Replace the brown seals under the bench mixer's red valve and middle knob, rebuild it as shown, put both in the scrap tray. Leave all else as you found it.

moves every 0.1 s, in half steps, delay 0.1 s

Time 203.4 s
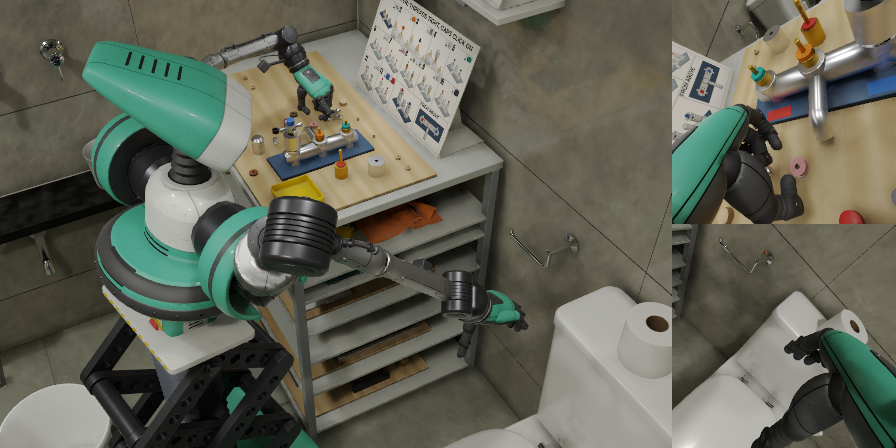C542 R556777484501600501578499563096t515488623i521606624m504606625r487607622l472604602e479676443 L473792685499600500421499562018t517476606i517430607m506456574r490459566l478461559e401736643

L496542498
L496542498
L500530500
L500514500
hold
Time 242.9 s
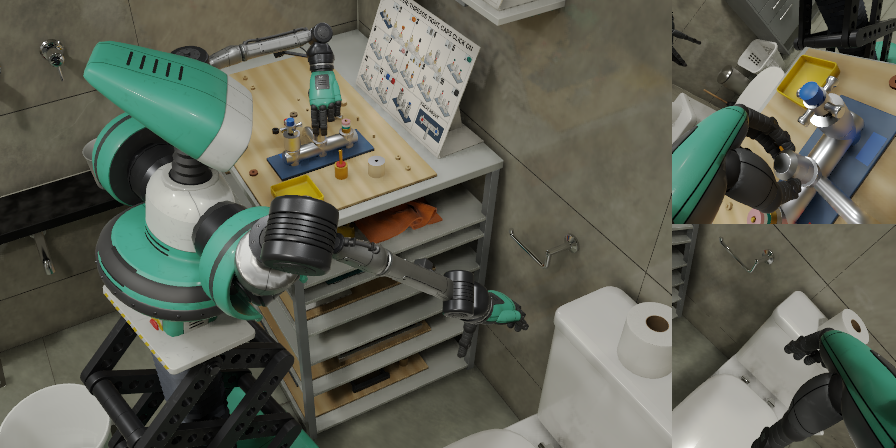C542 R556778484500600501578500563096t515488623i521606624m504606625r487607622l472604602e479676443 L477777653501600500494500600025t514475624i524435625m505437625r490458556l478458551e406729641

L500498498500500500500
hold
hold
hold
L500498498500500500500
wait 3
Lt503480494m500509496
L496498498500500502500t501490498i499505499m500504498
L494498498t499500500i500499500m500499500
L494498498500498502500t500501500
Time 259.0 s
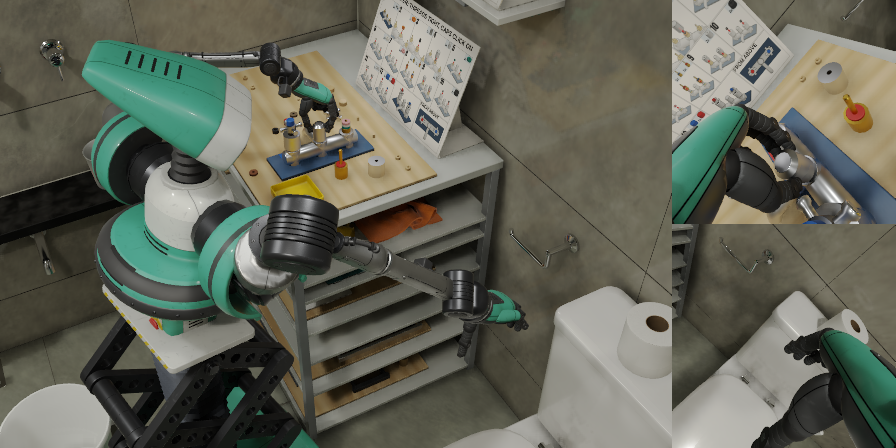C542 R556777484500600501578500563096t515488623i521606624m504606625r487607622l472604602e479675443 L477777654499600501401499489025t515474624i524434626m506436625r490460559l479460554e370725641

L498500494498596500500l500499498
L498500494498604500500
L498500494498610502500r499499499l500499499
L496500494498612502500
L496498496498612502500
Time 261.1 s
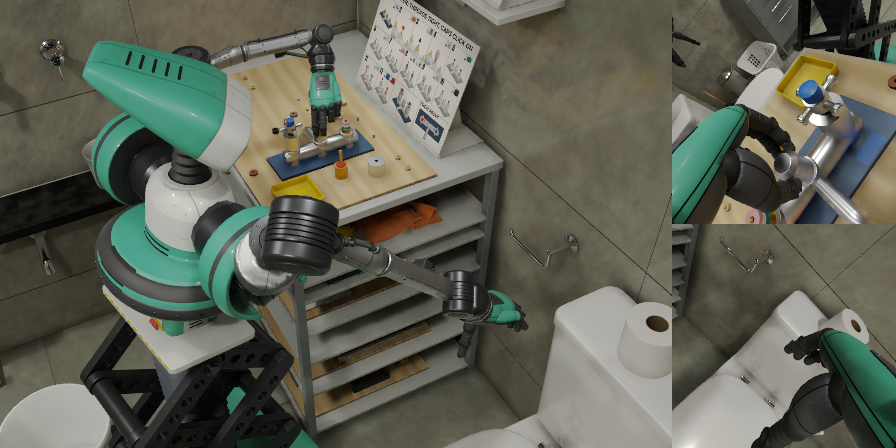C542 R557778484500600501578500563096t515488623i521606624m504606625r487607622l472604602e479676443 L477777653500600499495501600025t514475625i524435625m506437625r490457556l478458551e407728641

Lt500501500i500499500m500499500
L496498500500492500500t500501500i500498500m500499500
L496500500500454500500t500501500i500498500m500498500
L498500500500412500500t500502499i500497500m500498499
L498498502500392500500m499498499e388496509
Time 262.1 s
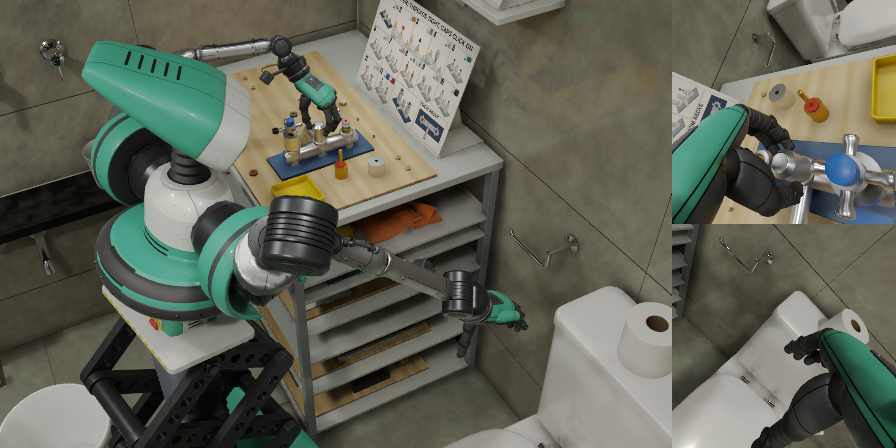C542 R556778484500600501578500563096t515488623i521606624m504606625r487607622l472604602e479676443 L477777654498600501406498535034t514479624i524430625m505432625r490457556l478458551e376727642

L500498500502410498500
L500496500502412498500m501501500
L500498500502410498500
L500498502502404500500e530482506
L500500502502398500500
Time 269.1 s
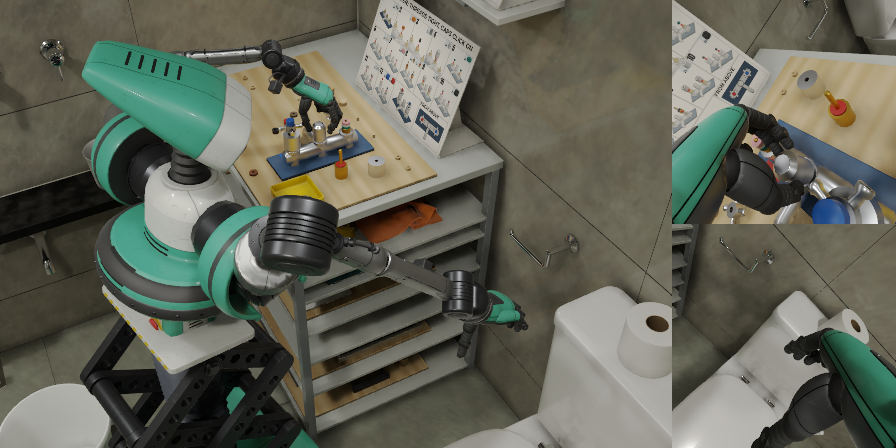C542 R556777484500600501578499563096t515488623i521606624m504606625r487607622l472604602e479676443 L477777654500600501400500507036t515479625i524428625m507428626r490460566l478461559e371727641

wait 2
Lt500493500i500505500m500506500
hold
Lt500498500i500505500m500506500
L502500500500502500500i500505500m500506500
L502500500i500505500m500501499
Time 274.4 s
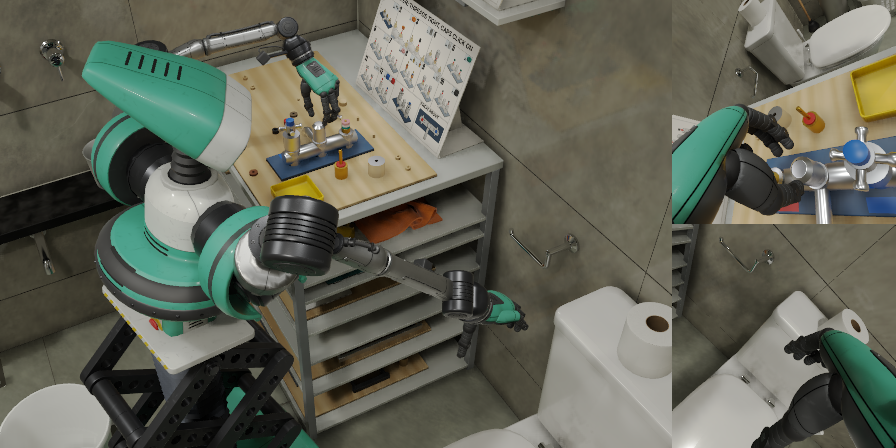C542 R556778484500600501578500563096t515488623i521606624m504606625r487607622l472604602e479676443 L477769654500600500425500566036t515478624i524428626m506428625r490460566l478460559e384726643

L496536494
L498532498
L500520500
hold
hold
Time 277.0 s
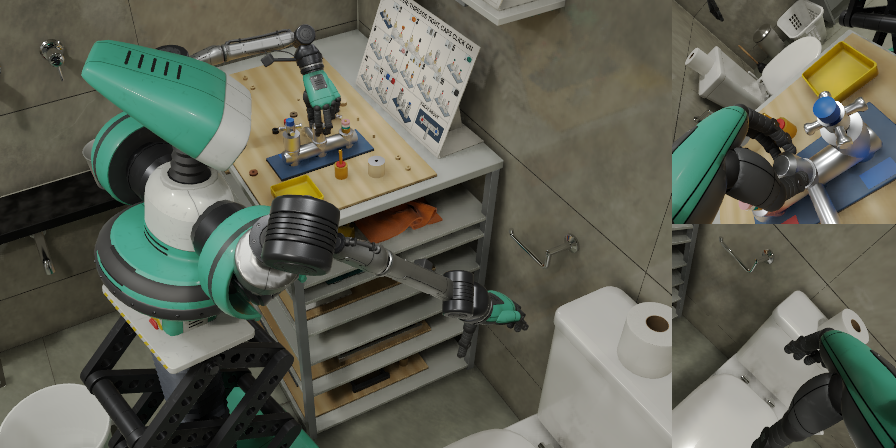C542 R557778484500600501578500563096t515488623i521606624m504606625r487607622l472604602e480675443 L477777653500600500461500592021t524473624i524437625m505437624r490459557l478458551e395729643

hold
Lt491465484r500498499
Li497514495m499519492
hold
L506498502500504500500
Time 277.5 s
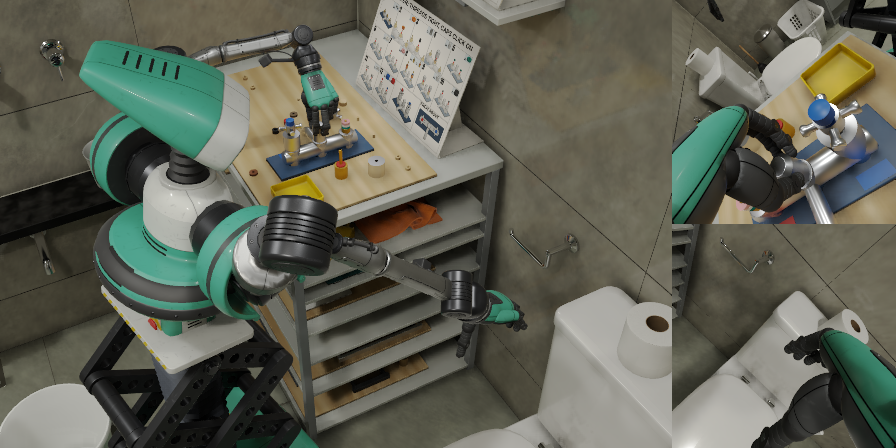C542 R556777484500600501578499563096t515488623i521606624m504606625r487607622l472604602e479675443 L475777652501600499460501591020t519472624i524440624m506434625r490457556l478458551e394729643

L508498501502514500500
L508498501502524500500t493466485m501520491
L508498501502528500500
L510498501500526500500
L508498501500516498500t490466484
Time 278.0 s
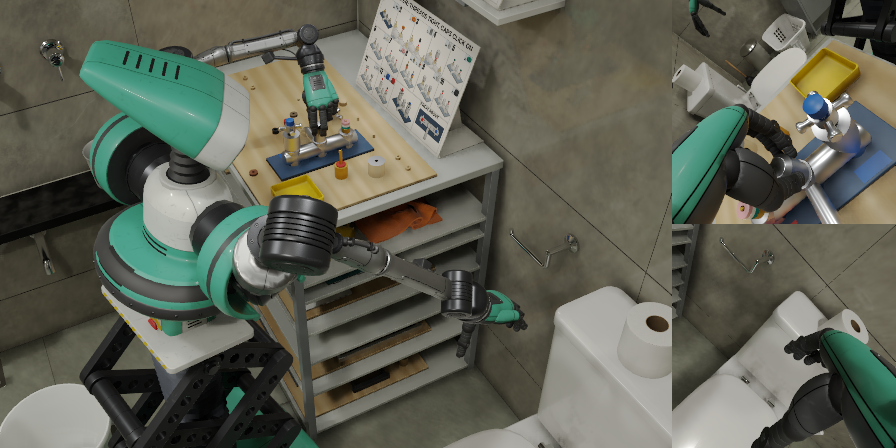C542 R556777484500600501578499563096t515488623i521606624m504606625r487607622l472604602e480675443 L475777652500600500474501596019t521471624i524441625m507434625r490457556l478458551e398729643

L508498501
Lt487466484m498519491
hold
L504500500500500500500t488467485i498511495
Lt500467485i498512494m499519492
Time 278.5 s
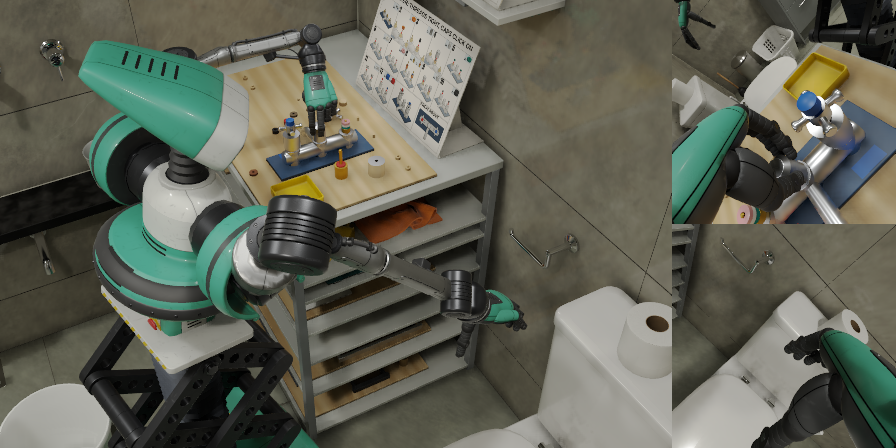C542 R556777484500600501578499563096t515488623i521606624m504606625r487607622l472604602e480675443 L475777653501600499480501598017t519470623i523443624m506434625r490457556l478458551e400730643

Lt503467485i498508496
hold
Lt498472486i498510496m500522491
Lt495483492i498512496
L510500507t495484491m500519491
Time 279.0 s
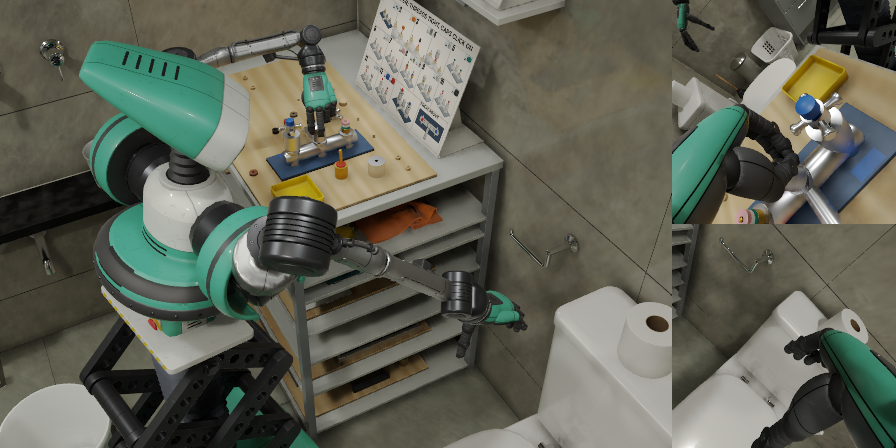C542 R556777484500600501578499563096t515488623i521606624m504606625r487607622l472604602e479675443 L474777651500600499481501598000t525452617i522446622m505438624r490457556l478458551e400730643

Lt495483490i498514494m500520491
L511500509t495486492i499511495m501518492r500500501
L517498511t493501499i500501499m503508496r500502504l501501503
L515498511t490520505i501487502m503497499r500503508l501502507
L513498511504498498500t489529506i501482502m501490500r500501505l500502505
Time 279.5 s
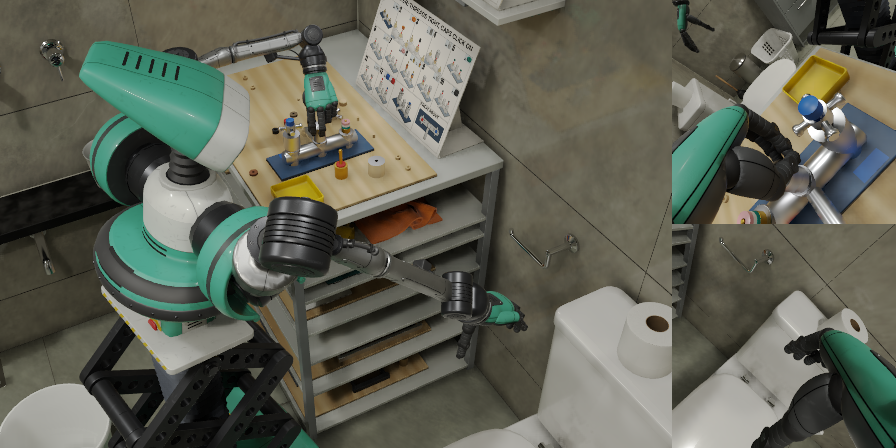C542 R556777484500600501578499563096t515488623i521606624m504606625r487607622l472604602e480675443 L475777651500600498482502598000t528451617i522444624m505439625r490458557l478459552e401730643

L513498511t487533508i501486502m501489501r500500502
L517502515t485535508m501492501r500500502l500500502
L517506517500484500500t482536507m500498500
L512506507498460502500t480518500i500501500r500500502
L502500502500438500500t496496499m500501500r500500502l500500501
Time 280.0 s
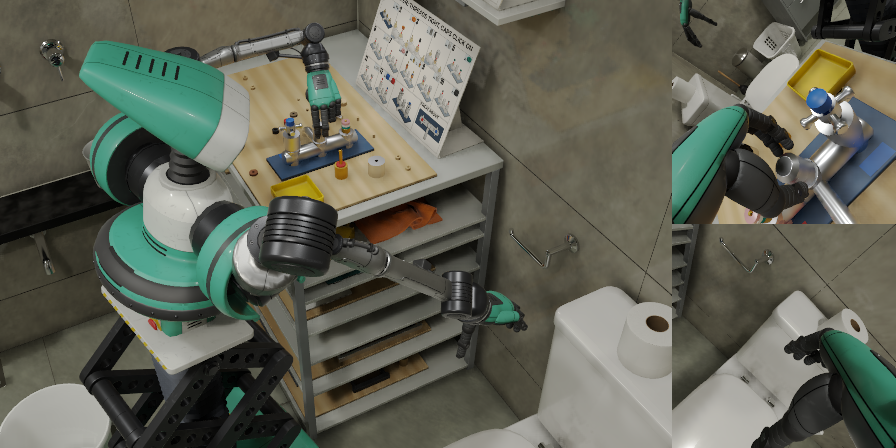C542 R556778484500600501578499563096t515488623i521606624m504606625r487607622l472604602e479675443 L478777653501600500477501597044t516486625i523427626m506428625r490459564l478460558e401730642

L498496498500432498500t503488500i501501499e428496505
L498496496500444498500t506488500
L500498498498470498500t504493500
hold
Lt502496500
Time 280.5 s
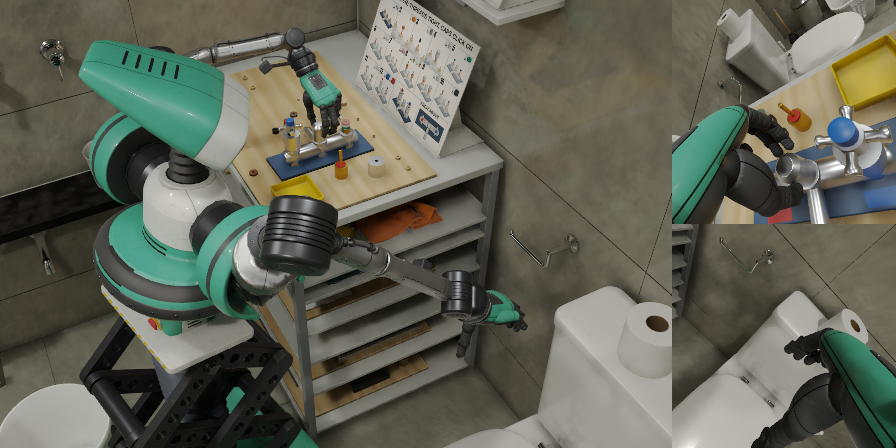C542 R556777484500600501578499563096t515488623i521606624m504606625r487607622l472604602e480675443 L478777653501600500435501576036t514480624i524429625m506429625r490459566l478460559e388729643

hold
L496498498t501500500i500505500m500505500
L494500498t500501500
L494502498i500505500m500505500
Li500506500m500505500
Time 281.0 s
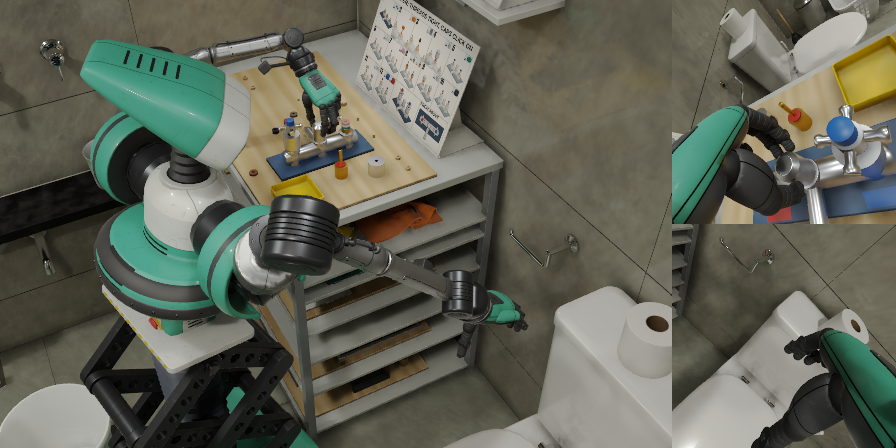C542 R556777484500600501578499563096t515488623i521606624m504606625r487607622l472604602e480675443 L477777653501600499434501575032t515480624i524432625m506433625r490459566l478460559e387729643

Li500505500m500505500
Lm500500499
L498500502502500502500t501489498i499505498m500504498r500500499l501500500
Lt502474493i498511496m499511495r500500497l501500498
L498500502500510500500t503464487i497518493m499517492
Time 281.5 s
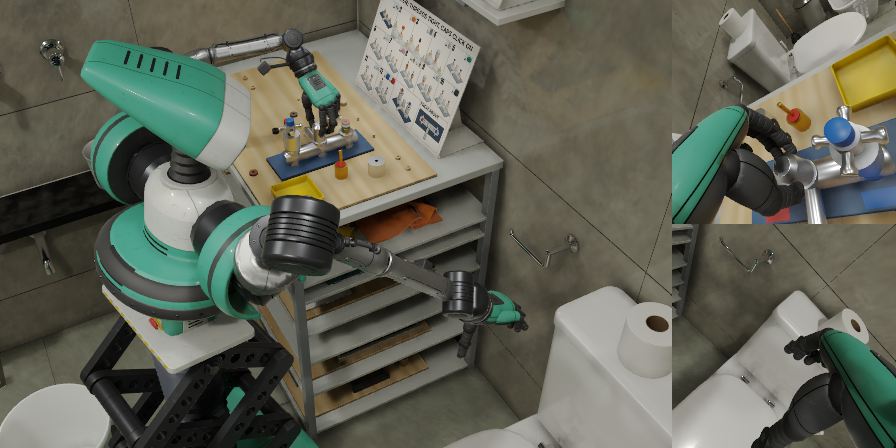C542 R556778484500600501578499563096t515488623i521606624m504606625r487607622l472604602e480675443 L477777653501600500434501575028t515479624i524437626m506436625r490459566l478460559e387729643

L498498500500530500500t504465487i497519493m499518492r500500497l501500497
L500498500500546500500t504465486i496520492m500519491r500500497
L500498500500550500500l500500498
L498498500500552500500t500465487m500517492r500500497l500500498e552494495
L494498500502552502500t496465487l500500498
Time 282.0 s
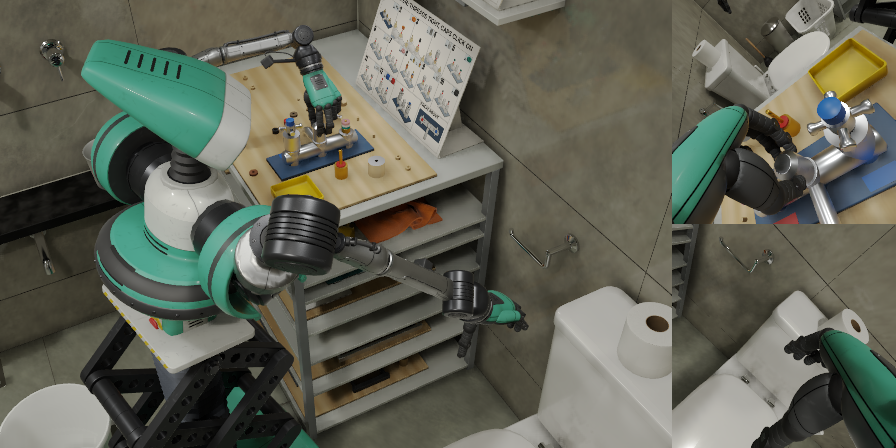C542 R557778484500600501578500563096t515488623i521606624m504606625r487607622l472604602e480675443 L477777653501600500459501591023t521475624i525437625m506438625r490459561l479460555e395730643

L492498501502542502500t492466486r500499497l500499498
L492498501500524502500
Lt487467486i497523491r500499498l500499498
hold
Lt485467486r499499499l500499499
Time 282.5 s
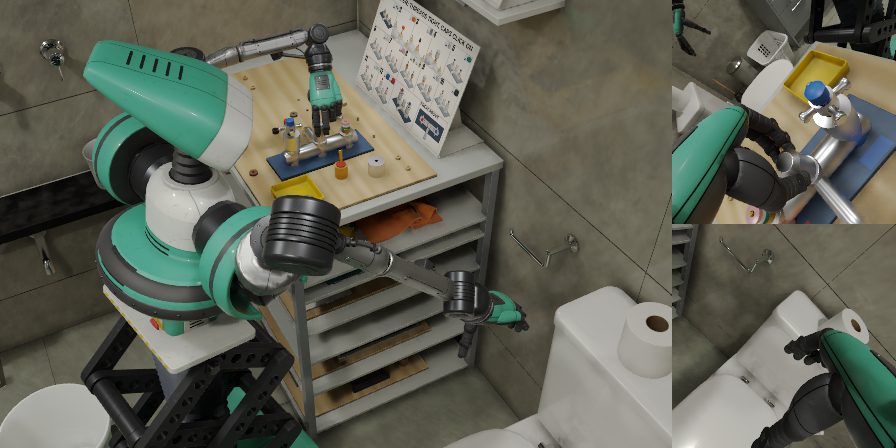C542 R557778484500600501578500563096t515488623i521606624m504606625r487607622l472604602e479675443 L478777653501600499486501599021t526474623i524435626m505440624r490459557l478459552e404730642

L496498500500500500500
Lt484467486i497523491r500499499
Lt483467486r500499499
hold
L498498500500500500500
Lt484466485i496522491m501514492
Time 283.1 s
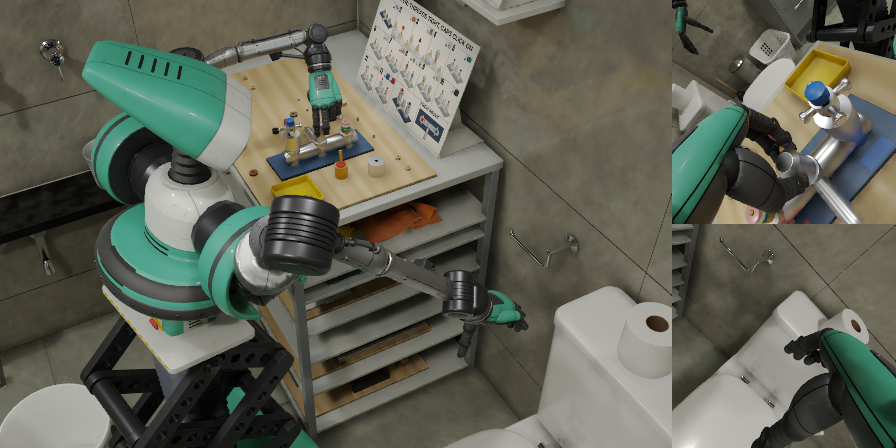C542 R557778484500600501578500563096t515488623i521606624m504606625r487607622l472604602e479675443 L478777653502600499484501599022t524474624i525435626m505440625r490457556l478458551e403730642

hold
hold
L500500500500500500500
hold
Lt493468487i495521492m500513493
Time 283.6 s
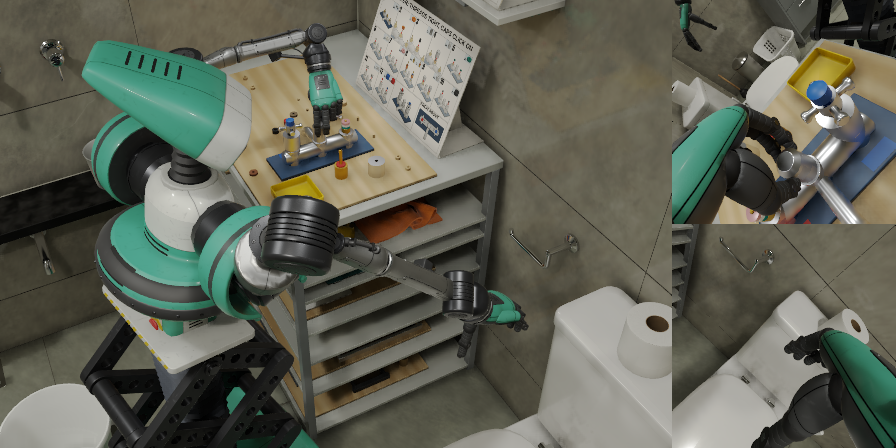C542 R556778484500600501578500563096t515488623i521606624m504606625r487607622l472604602e479675443 L478777653503600499482502598015t505468621i526436625m506441623r490457556l478458551e403730642

Lt517478492i494522493m499515494
L493498508t516489498i495521493
Lt514489497i496521492m497515494
Lt513486494i495523491m496516493
Lt513485493i493524491m496517492
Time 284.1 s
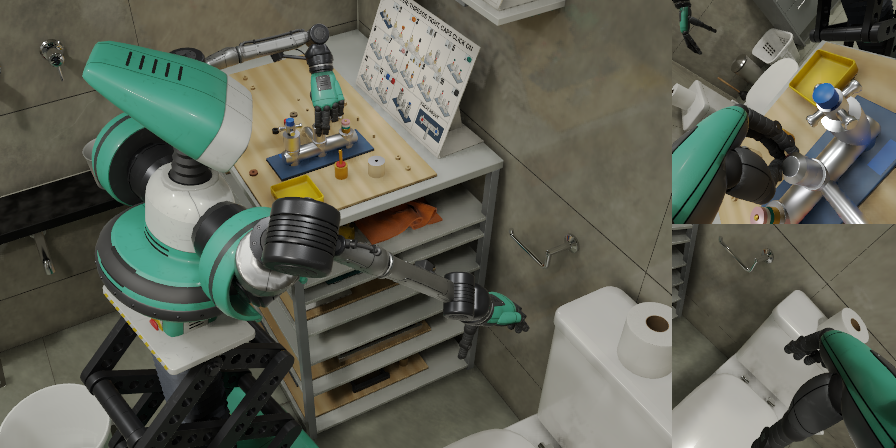C542 R557778484500600501578499563096t515488623i521606624m504606625r487607622l472604602e479675443 L479777652503600498483502599000t504449616i527442625m507445624r490457556l478458551e404730642

Lt514487493i494522491m500516492
L487504513502504502500t513499499i499511495m501505496r500501502l500500501
L485504513502508504500t509519505i502494499m502488501r500501504l501502506
L485504515502504504500t508530507i502485499m502480502r500502509l501502507
L485500513t508534508i500484499m501481502
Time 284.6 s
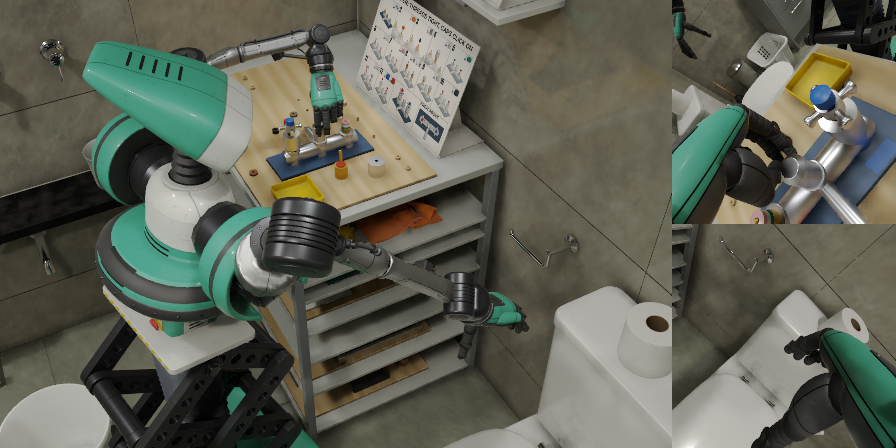C542 R557778484500600501578500563096t515488623i521606624m504606625r487607622l472604602e479675443 L479776651502600499488501599000t503451614i523439625m506439625r490458559l479460555e404730642

L485490511t512536508i500490500m501490501l500501503
L488482507t521526505m501497500r500500502
L498468502t510506501m500500499
L502466496500496500500t501494500i500501500
L507464490500486500500t496490500m500501499
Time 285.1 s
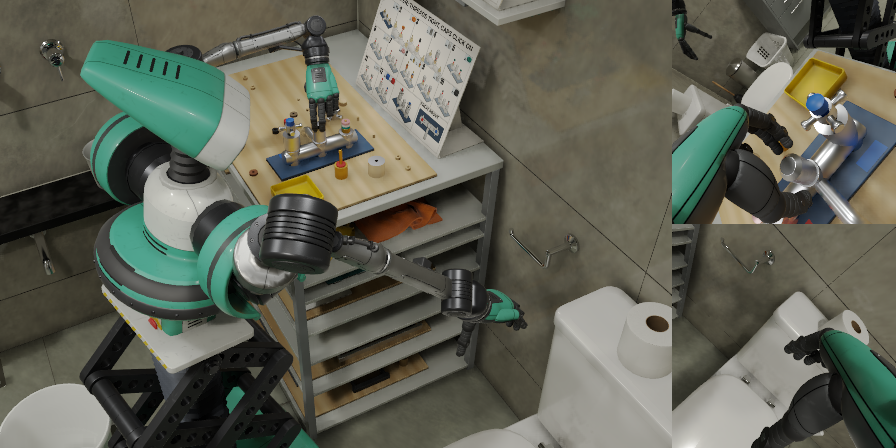C542 R556777485500600501578499563096t515488623i521606624m504606625r487607622l472604602e479675443 L476771654501600499486501599049t519490624i523426625m506425626r490460566l478461559e403728642

L509468485500476500500
L511480481500470500500t498496501
L515494479500464500500m500501500e470490504
L517500477500462500500e468496504
L516500475498462500500t500499500e466498502
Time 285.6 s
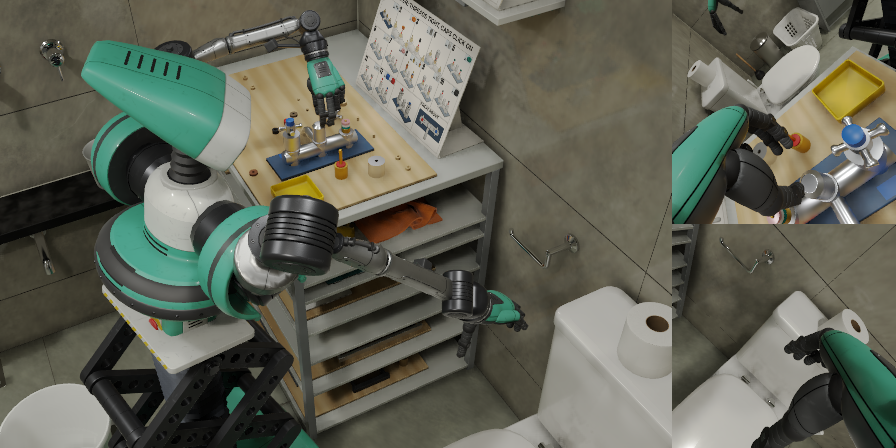C542 R556777484500600501578499563096t515488623i521606624m504606625r487607622l472604602e479676443 L480766649500600500461500592039t515480625i523427625m506426625r490460566l478461559e398726643

L514500475498462498500
L515500477500462498500
L515502477500462500500
L517502477500462500500
L517506477500462498500
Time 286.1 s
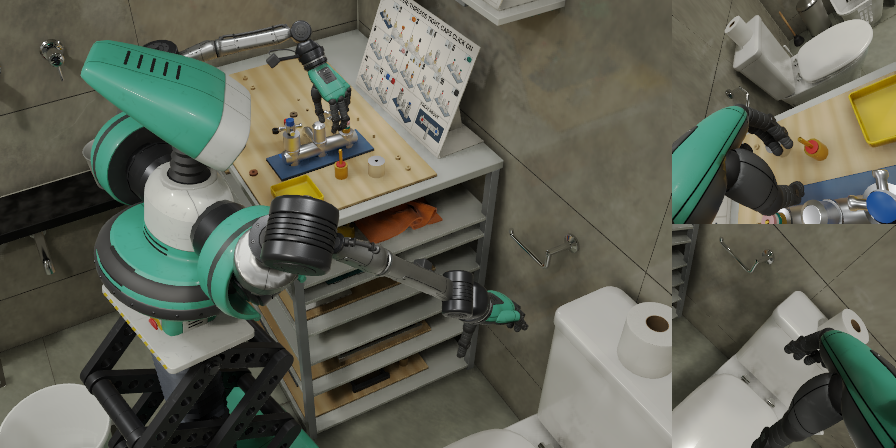C542 R556777484500600501578500563096t515488623i521606624m504606625r487607622l472604602e480675443 L484766642500600500431500572038t515480625i523427625m506427625r490460566l478461559e390725643

L514510475498462498500
L514510475498462500500
L515512477500462500500
L515514477500464498500e488492499
L515514477500466498500e492488499
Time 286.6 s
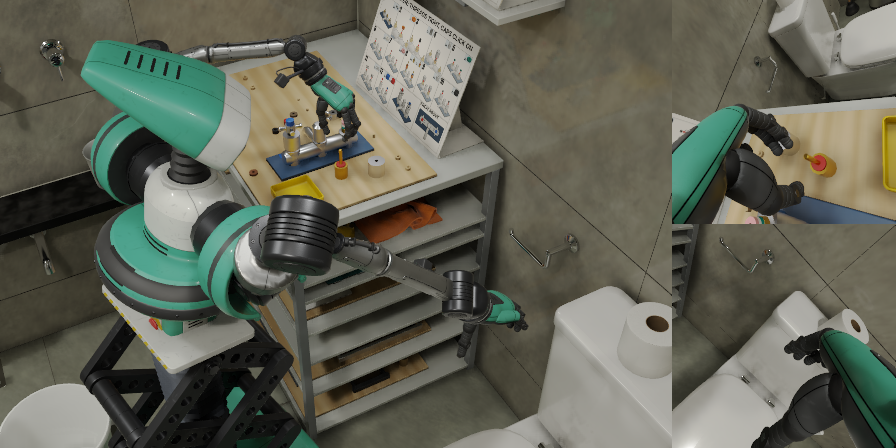C542 R556777484500600501578500563096t515488623i521606624m504606625r487607622l472604602e480675443 L489770636501600500410501543038t515480625i523427625m506427625r490460566l478461559e385725643

L511510483500472500500
L507506488500482500500
L504502494500492500500
hold
hold
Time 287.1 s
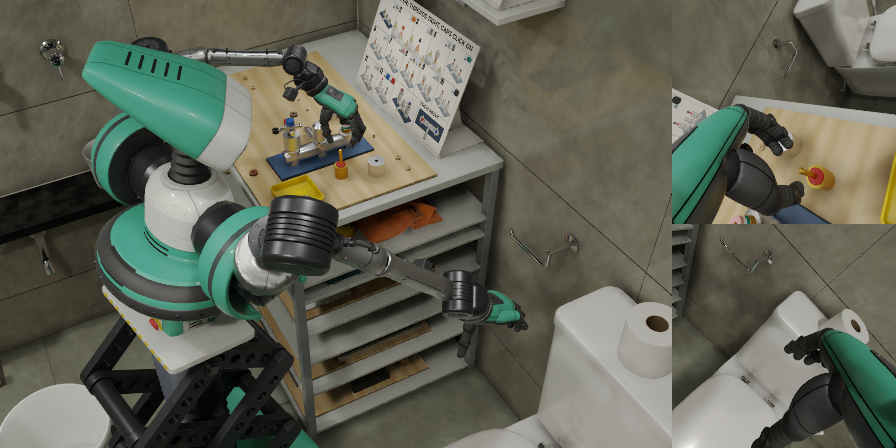C542 R556777484500600501578499563096t515488623i521606624m504606625r487607622l472604602e479676443 L491772632501600500403501526038t515480625i523427625m506427625r490460566l478461559e384723643

L498530498
L496560496
L496574498
L498570500
L500556500e506514502
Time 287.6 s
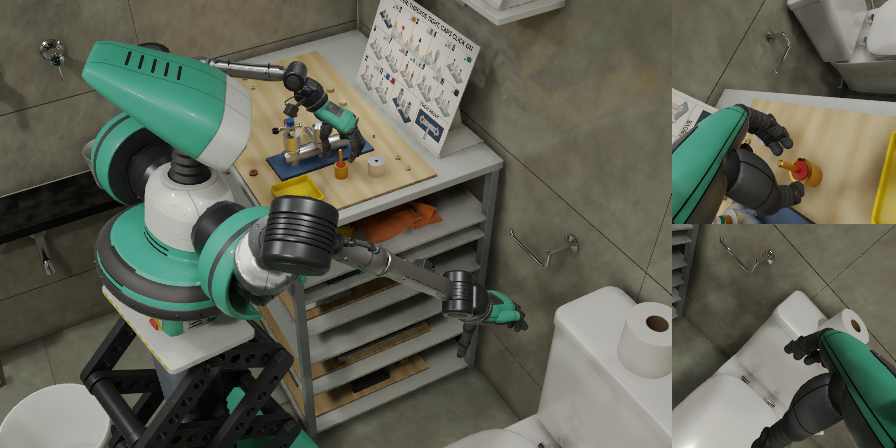C542 R556778484500600501578500563096t515488623i521606624m504606625r487607622l472604602e479676443 L490784632501600500404501526038t515480625i523427625m506427625r490460566l478461559e384727643

L500538500e504506500
L500516500e502502500
hold
L500502498
hold
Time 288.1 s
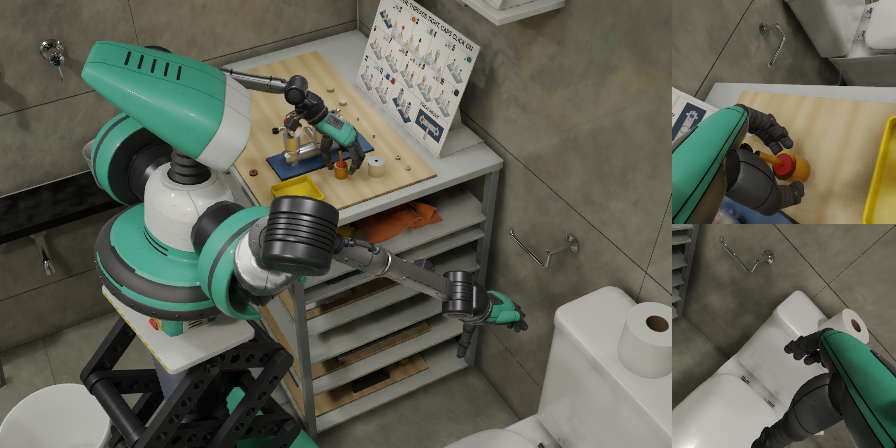C542 R556778484500600501578500563096t515488623i521606624m504606625r487607622l472604602e479676443 L490791632501600500404501526038t515480625i523427625m506427625r490460566l478461559e385729643

Lt500497500i500502500m500503500
L500498500500498500500t500495500i500505500m500505500
Lt500495500m500505500
Lt500500499i500505500m500506500
Lt500501500i500505500m500506500
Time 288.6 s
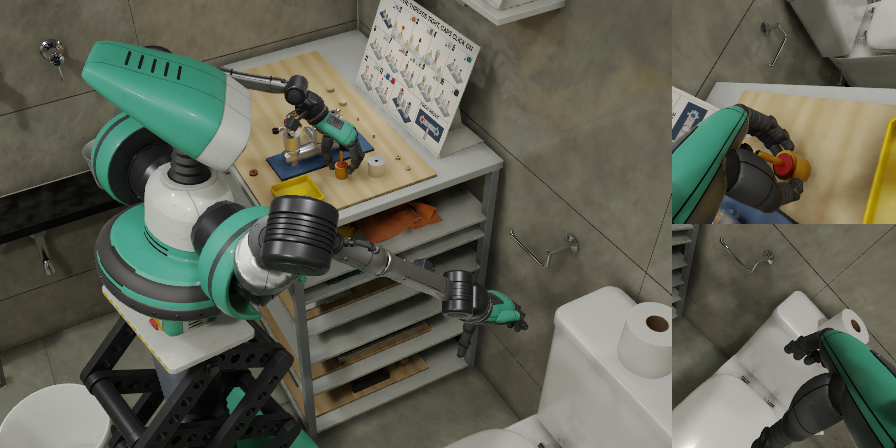C542 R556777484500600501578499563096t515488623i521606624m504606625r487607622l472604602e479676443 L491791632501600500403501525030t515476625i523431625m506432626r490460566l478461559e385729643

Li500505500m500501500
Li500505500
Lt500495500i500501500m500503499
Lt501489498i499503499m500507498r500500498l500499498
Lr500500497l501500497
Lt501488497i499505498r500500497l501499497
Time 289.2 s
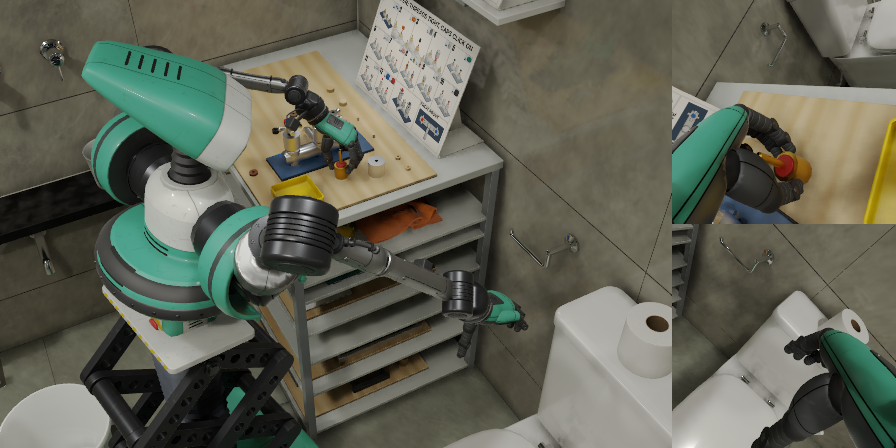C542 R556777484500600501578499563096t515488623i521606624m504606625r487607622l472604602e479676443 L491791632501600500403501525027t515477625i524435626m507435626r490460565l478461558e385729643

L498492500t501488497i499506498m499507498r500500497l501499498
L498482502r500500497l501499498
L501464508t501488497r500500497l500500498
L503448518t501487497m500507497r500500497l500500498
L505438540t501486497i499507498l500500498
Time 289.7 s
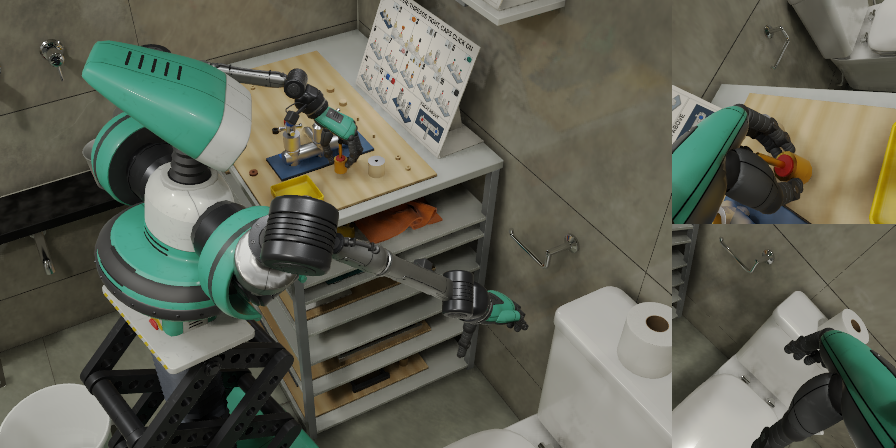C542 R556778484500600501578500563096t515488623i521606624m504606625r487607622l472604602e479676443 L491786633501600500403501525026t515476624i523435625m506436626r490460560l479460554e384728643

L506436558t501485496m500508497r500499497l500499498
L508438566t500483496i499508498l500499498
L508440570e520482499
L509448576r499499499l500499499e524484498
L511458575e528492498
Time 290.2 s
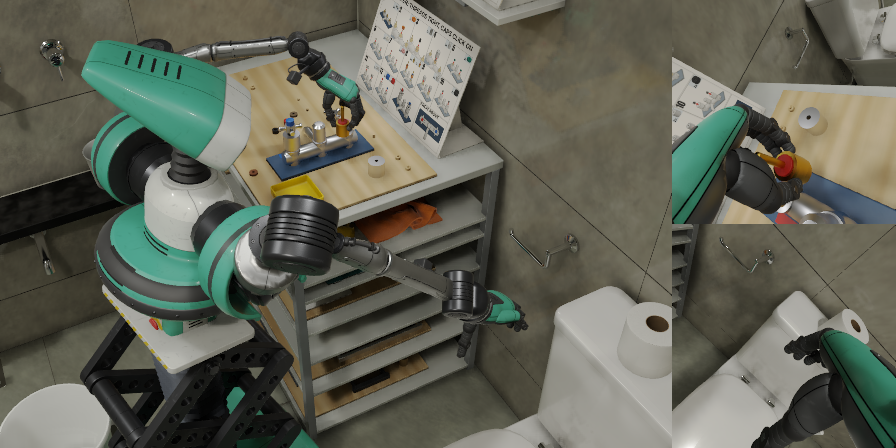C542 R556777484500600501578499563096t515488623i521606624m504606625r487607622l472604602e479675443 L492769650501600500403501526025t515476624i523436625m506436626r490459557l478459551e387725643

L508490562e528502500
L505512544r500499499e516504499
L501516522
L500506506
L500504498
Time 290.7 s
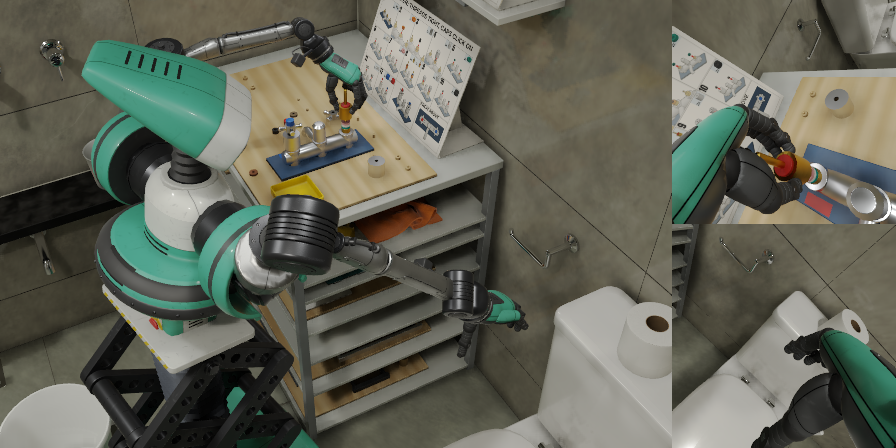C542 R556777484500600501578500563096t515488623i521606624m504606625r487607622l472604602e479675443 L494768662501600499403501526025t515476624i523436625m506436626r490457556l478458551e393724643

hold
hold
hold
L498500500
L498504500
L498508500
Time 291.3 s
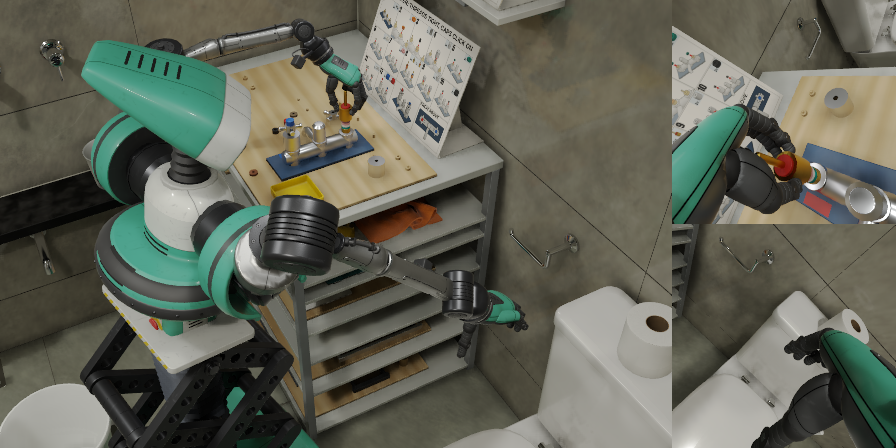C542 R556778484500600501578500563096t515488623i521606624m504606625r487607622l472604602e479675443 L494769662501600500403501525025t515476624i523436625m506436626r490457556l478458551e393725643

L500510500
L500510500
L500510500
L500510500
L500510498
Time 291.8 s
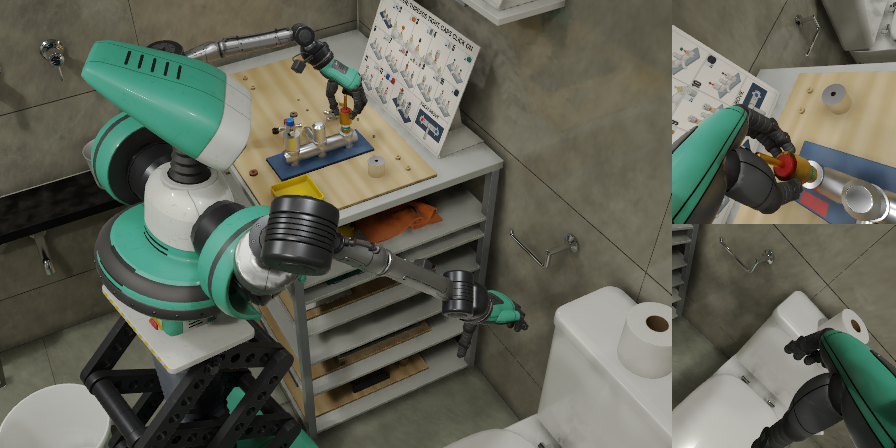C542 R556778484500600501578500563096t515488623i521606624m504606625r487607622l472604602e479675443 L494772662501600500403501526025t515476624i523436625m506436626r490457556l478458551e393726643

L500510498
L498510500
L498510500
L500510500
L500510498
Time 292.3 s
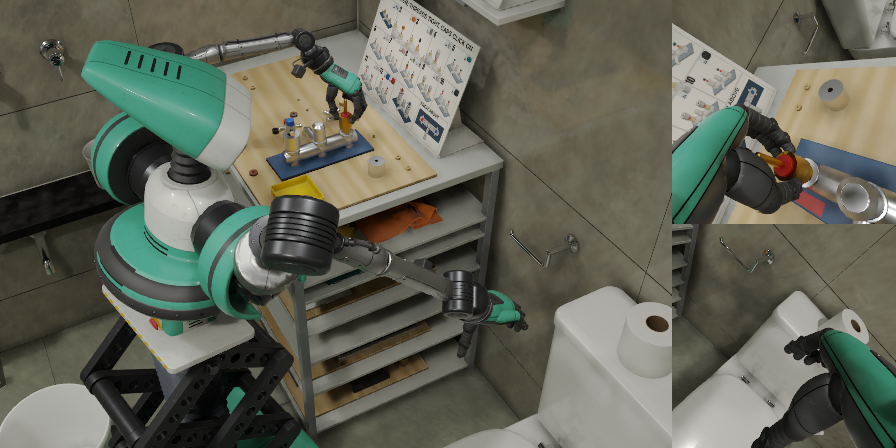C542 R556778484500600501578500563096t515488623i521606624m504606625r487607622l472604602e479675443 L494776662501600500403501526025t515476624i523436625m506436626r490457556l478458551e392727643

L500510498
L500506500
hold
hold
L498502500500536500500
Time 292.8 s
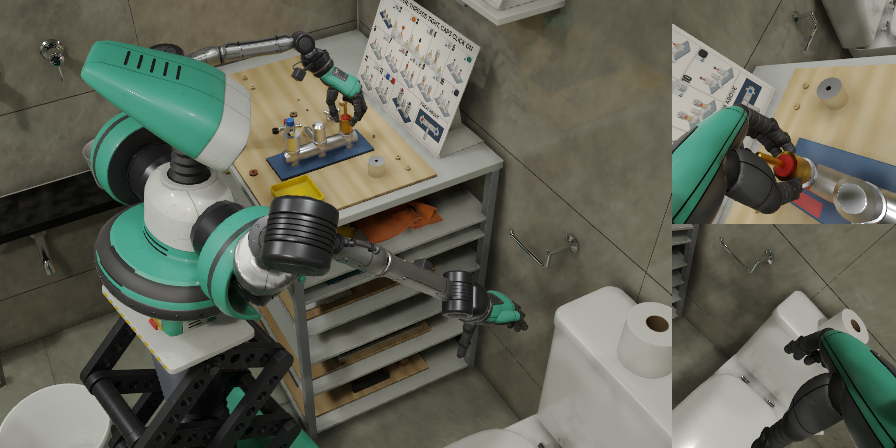C542 R556777484500600501578499563096t515488623i521606624m504606625r487607622l472604602e479675443 L494777662501600500403501525025t515476624i523436625m506436626r490457556l478458551e392728643

L498502500502572500500t501481495i499509497m500510496
L498502502502586500500e581510489
L498502500500580500500
L498502500500550500500
hold
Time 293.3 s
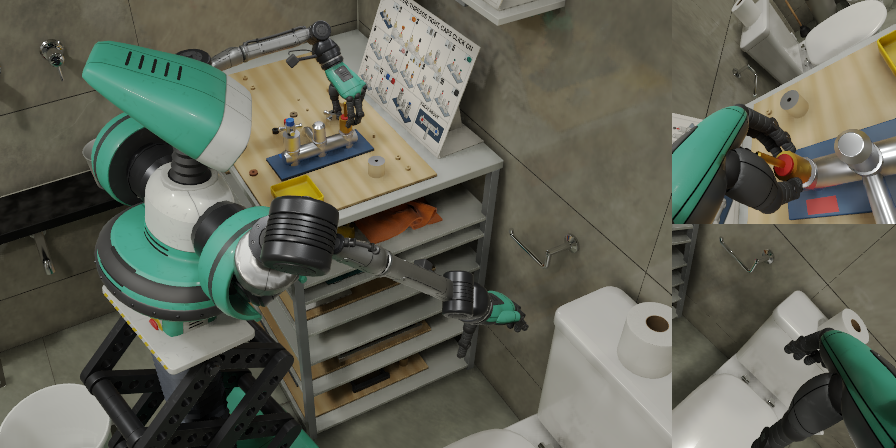C542 R556778484500600501578500563096t515488623i521606624m504606625r487607622l472604602e479676443 L494777662502600500436501577025t515475624i524436625m506436625r490457556l478458551e408730641

hold
L498502502500500502500
hold
hold
L500500500500500500500
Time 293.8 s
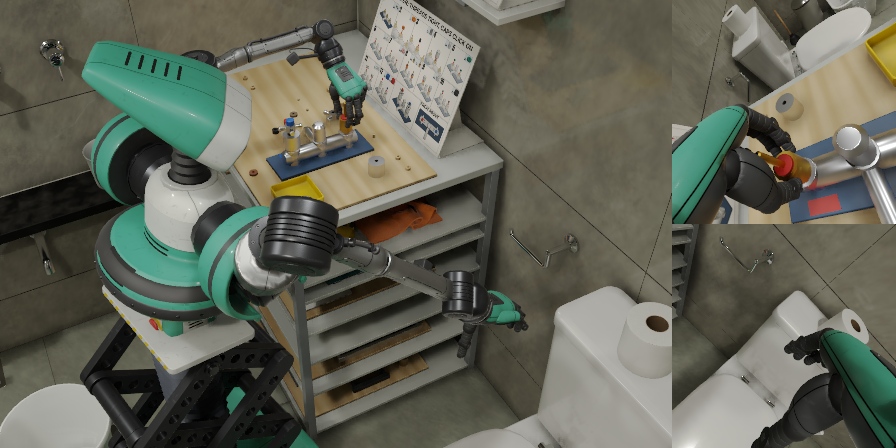C542 R556778484500600501578499563096t515488623i521606624m504606625r487607622l472604602e479676443 L494777662501600499439501579025t515475624i524436625m506436625r490457556l478458551e411731640

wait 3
L498500502t501484496i499508498m500509497
L496502502t500493499i499503499m500504499
Lt500501500i500499500m499500500
L498502502500492502500t500501500m500499500
L498502502500454502500t500502500i500499500m500499500
L498502502500414500500t500502500i500498500m500498500
L498498500500398498500e399480514
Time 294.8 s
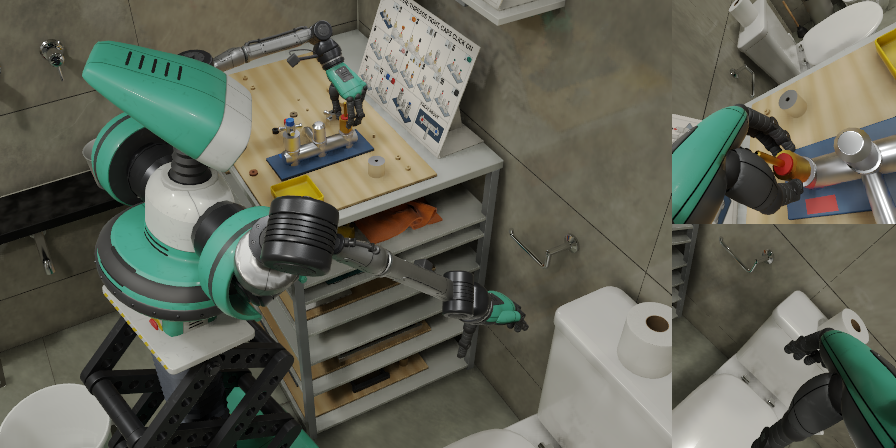C542 R557778484500600501578500563096t515488623i521606624m504606625r487607622l472604602e479676443 L494778662500600500428500569029t515477624i524433625m506433626r490457556l478458551e406731642

L500496498500400498500t500500499m500500499
L502496498498406498500t500499500
L502500500498412498500
L502500500500414498500
L500498500500414500500r500500501e500470496
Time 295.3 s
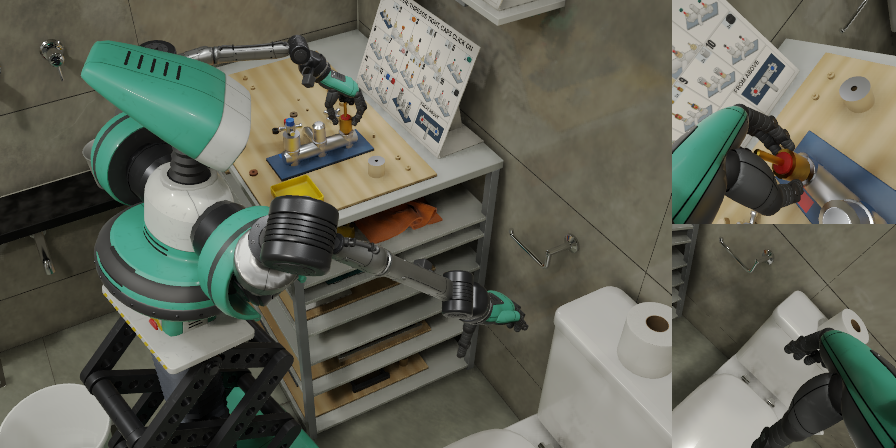C542 R556778484500600501578500563096t515488623i521606624m504606625r487607622l472604602e479675443 L493778662500600499401500486031t515478624i524431625m506431625r490457556l478458551e387725643

L500498500500412500500i500499500m500498500r500501502l500501501e522486499
L502498500500406500500
L502500500500396502500r500500503l500501501
L502496502500390502500r500500503l500500501
L500498502500388502500t500499500r500500503l500500501e597484482
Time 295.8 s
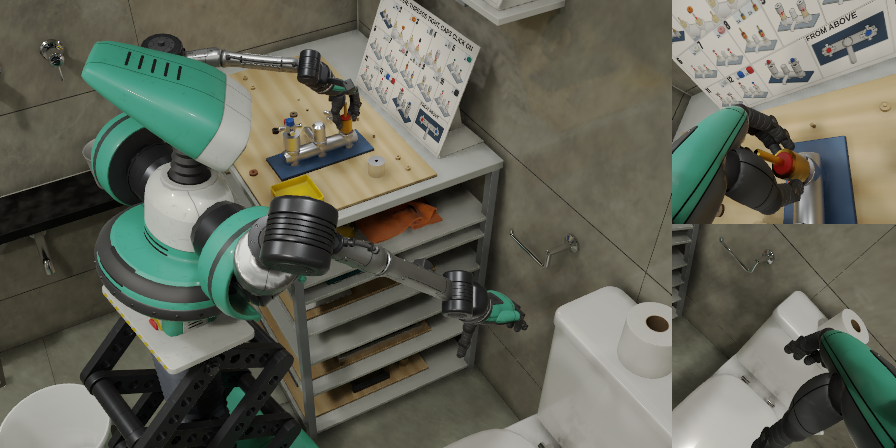C542 R556777484500600501578499563096t515488623i521606624m504606625r487607622l472604602e479676443 L493778662501600499447500415033t515478624i524431625m506430625r490458558l478459552e394721643

L500500500500388502500l500500502
L500498500500390502500r500500502e604494467
L500500498500418504500t501497500r500501501
L500496498500462504500r500501501l501500502
hold
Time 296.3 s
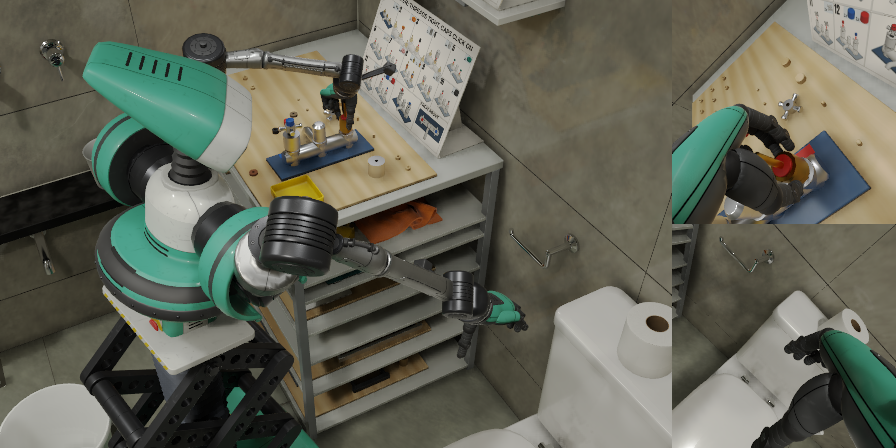C542 R556778484500600501578500563096t515488623i521606624m504606625r487607622l472604602e479676443 L494778663502600500540499408033t514478625i524431625m506430625r490459562l478459554e418719636

L498500500
Lt501497499l500501501
L500500500t500497499
hold
Lt500499500i500503500m500504500r500500504l501501503
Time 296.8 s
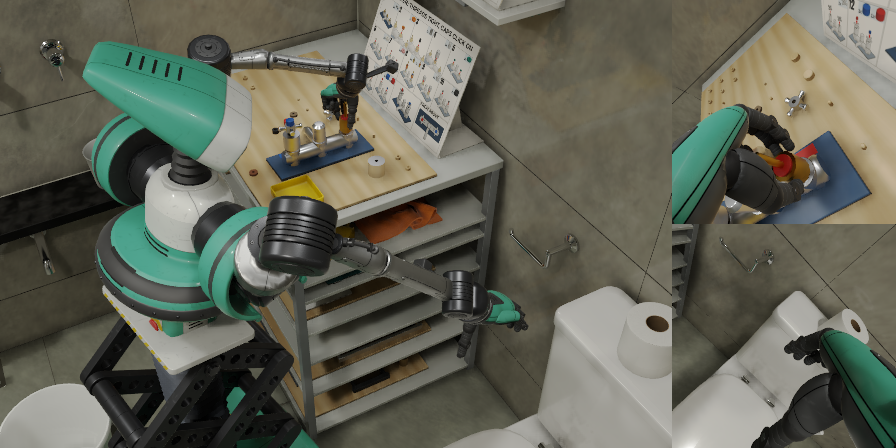C542 R556778484500600501578499563096t515488623i521606624m504606625r487607622l472604602e479676443 L494778662501600500543499410032t516477624i524431625m506430625r490459562l478460556e419720636

Li500505500m500505500
Li500505500m500505500
Lt500499500i500505500m500505500
Li500506500m500501500
Lt500493499i499502499m500502499r500500499
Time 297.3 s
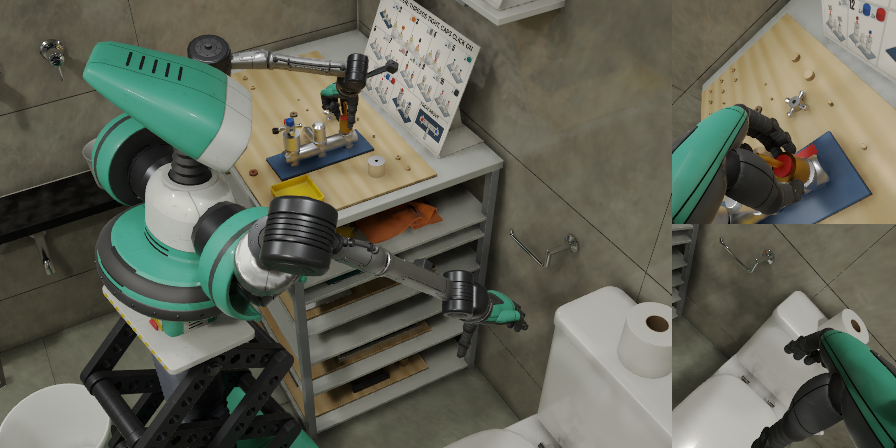C542 R556777484500600501578500563096t515488623i521606624m504606625r487607622l472604602e479676443 L493778663500600500543499410028t516478625i524436626m506435626r490459566l479461559e419719636

L500500500500512500500t501485497i498505498m500506497r500500497l500500498
L500500498500552500500t501478494i498508497m500509496e455490517
L500500498500590498500t501479494i499509497r500500497l501500497
L500500498500608498500t501479494i499511497m499510496r500500497e402498528
L500498498502612498500r500500497l501499498
